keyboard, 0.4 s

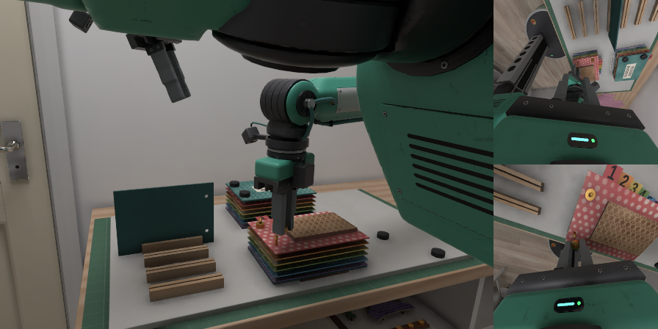R 68 255 558, 0 100 -2, 64 1 77, 16. L -103 35 551, 37 93 -2, 7 -1 100, 28. Base. Camera 1211, 1 26 97, 100 -2 0

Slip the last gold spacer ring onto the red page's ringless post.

R> a4 f2 w3 x3
